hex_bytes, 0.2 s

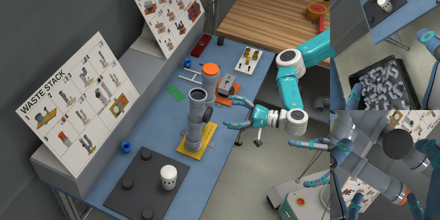R 227 922 793, -92 17 34, -9 -97 24, 107, tips 0 -61 123, 59 0 123, 0 60 123, -60 0 123. L 371 784 499, -69 71 16, 23 0 97, 107, tips 0 61 123, 94 0 110, 0 -60 123, -96 0 109. Base. Camera 1149, 0 75 66, 100 0 0

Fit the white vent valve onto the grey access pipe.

62886B7DA95B8AA82025780080080080080080080080080080080080080080080080080080025C800800800800800800800800800800800800800800800
